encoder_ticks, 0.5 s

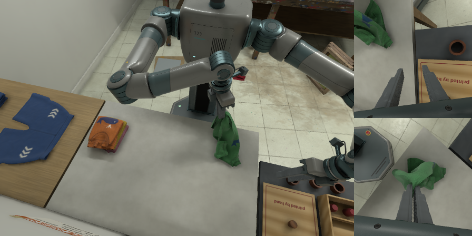R joints 90 5 -71 112 -86 98 -13, 436 114 221, 0 17 -98, 87 49 9, 5. L joints 77 63 -67 90 -77 92 -146, 605 399 143, 0 -37 -93, -10 92 -37, 43. Torso joints 647. Base. Camera 882 56 875, -50 -15 -85, -25 97 -2
3073,2107,1238,3325,1070,3161,1905,5,2923,2762,1287,3076,1176,3090,382,43,647,0,0,2048

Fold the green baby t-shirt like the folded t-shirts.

3073,2107,1238,3325,1070,3161,1906,0,2924,2750,1280,3124,1153,3081,438,43,647,0,0,2048
